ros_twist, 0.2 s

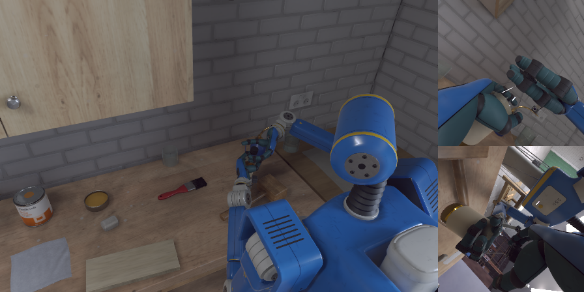R 554 8 251, 20 98 -8, -97 19 -13, 69, tips 16 5 125, 24 90 126, 6 88 125. L 571 -52 182, 27 -96 -1, -95 -26 -18, 6, tips 21 -35 122, 25 -69 125, 5 -44 106. Base. Camera -274 547 995, 72 -36 -59, -43 -90 3

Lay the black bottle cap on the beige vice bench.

right_twist: {linear: {x: -0.011, y: -0.034, z: 0.003}, angular: {x: -0.46, y: 0.21, z: -0.44}}
right_gripper: {position: 0.050}
right_thumb: {thumb_x: 0.000, thumb_y: 0.042, thumb_z: 0.003}
right_index: {index_x: 0.001, index_y: -0.027, index_z: 0.001}
right_middle: {middle_x: 0.000, middle_y: -0.032, middle_z: 0.000}
left_twist: {linear: {x: -0.001, y: -0.002, z: 0.000}, angular: {x: 0.00, y: 0.00, z: 0.00}}
left_gripper: {position: 0.000}
left_thumb: {thumb_x: 0.000, thumb_y: 0.000, thumb_z: 0.000}
left_index: {index_x: 0.000, index_y: 0.000, index_z: 0.000}
left_middle: {middle_x: 0.000, middle_y: 0.000, middle_z: 0.000}
cmd_vel: {linear: {x: 0.000, y: 0.000}, angular: {z: 0.00}}
